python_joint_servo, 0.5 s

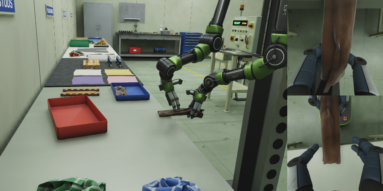R joints -25 11 66 -25 -106 -73, 406 -85 881, -31 10 -95, 0 99 11, 84, tips 0 -52 145, 12 50 147, -12 50 147. L joints -61 -9 77 10 -27 131, 299 -85 819, 38 4 -93, -6 -100 -7, 4, tips 0 11 146, 12 -11 147, -12 -9 146. Torso joints 830. Base. Camera 853 1143 1316, -21 -93 -29, -98 21 4
right.servo_j([-0.437, 0.192, 1.158, -0.438, -1.844, -1.273])
right.gripper.move(0.084)
right.move_thumb(0.000, -0.052, 0.145)
right.move_index(0.012, 0.050, 0.147)
right.move_middle(-0.012, 0.050, 0.147)
left.servo_j([-1.058, -0.155, 1.337, 0.179, -0.477, 2.282])
left.gripper.move(0.004)
left.move_thumb(0.000, 0.011, 0.146)
left.move_index(0.012, -0.011, 0.147)
left.move_middle(-0.012, -0.009, 0.146)
torso.move(0.830)
base.move(0.000, 0.000, 0.000)

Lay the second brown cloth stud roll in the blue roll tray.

right.servo_j([-0.465, 0.151, 1.197, -0.440, -1.861, -1.247])
right.gripper.move(0.085)
left.servo_j([-1.104, -0.172, 1.352, 0.103, -0.462, 2.371])
left.gripper.move(0.001)
left.move_thumb(0.000, 0.009, 0.146)
left.move_index(0.012, -0.009, 0.146)
left.move_middle(-0.012, -0.008, 0.146)
